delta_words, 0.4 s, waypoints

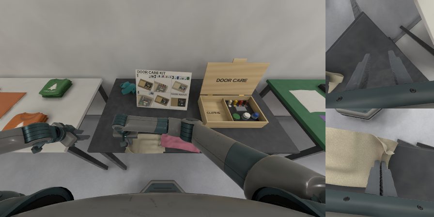R -212 747 295, -3 100 0, -100 -3 -2, 2. L -459 630 296, 0 91 42, -82 -24 53, 42. Base. Head 0 52. Camera 771, 0 79 61, 100 0 0

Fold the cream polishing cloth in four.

R right 11 up 26 tipleft 3 open 1 L right 0 B500500500
